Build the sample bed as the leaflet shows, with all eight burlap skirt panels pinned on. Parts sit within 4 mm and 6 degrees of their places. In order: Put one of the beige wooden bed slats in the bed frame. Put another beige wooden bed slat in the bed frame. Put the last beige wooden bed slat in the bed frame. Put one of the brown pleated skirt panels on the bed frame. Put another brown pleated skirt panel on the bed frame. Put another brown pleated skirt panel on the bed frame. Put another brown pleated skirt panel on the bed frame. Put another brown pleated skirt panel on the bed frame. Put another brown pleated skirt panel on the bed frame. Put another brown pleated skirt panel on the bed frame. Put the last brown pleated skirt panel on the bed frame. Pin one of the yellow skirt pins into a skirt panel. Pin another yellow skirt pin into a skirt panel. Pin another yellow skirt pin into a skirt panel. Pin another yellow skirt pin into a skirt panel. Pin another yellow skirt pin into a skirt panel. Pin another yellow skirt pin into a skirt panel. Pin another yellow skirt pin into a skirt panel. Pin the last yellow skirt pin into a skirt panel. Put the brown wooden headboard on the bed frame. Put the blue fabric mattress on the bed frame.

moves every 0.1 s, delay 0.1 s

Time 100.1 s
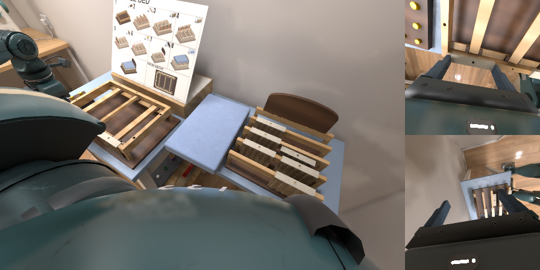C552 R623531310500600500448500414110e605488238 L387596349498600495584499445093e377526278 E531552

hold
hold
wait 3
L500500500500501500500
L500501500
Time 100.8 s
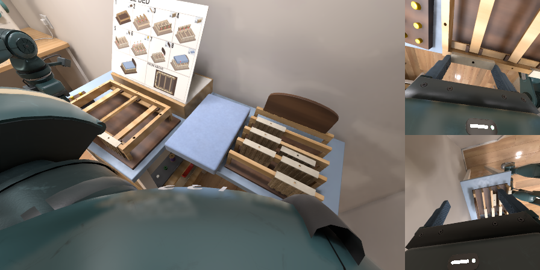C551 R623531310500600500448500414110e605488238 L387595349498600494584499446093e377526278 E531552

L500503500
L500504500
hold
hold
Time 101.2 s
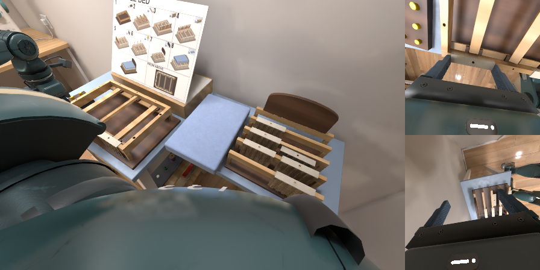C551 R623531310500600500448500414110e605488238 L387596349498600495583499445093e377526278 E531552

L500501499499501500514
hold
L500501500500500500500
hold
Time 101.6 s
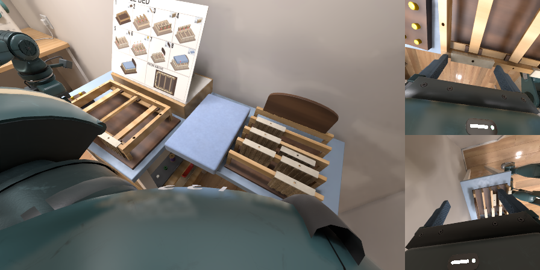C551 R623531310500600500448500414110e605488238 L387596349497600494583499444107e377526278 E531552

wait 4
L500500500
L500495500
L500488500
L500484500
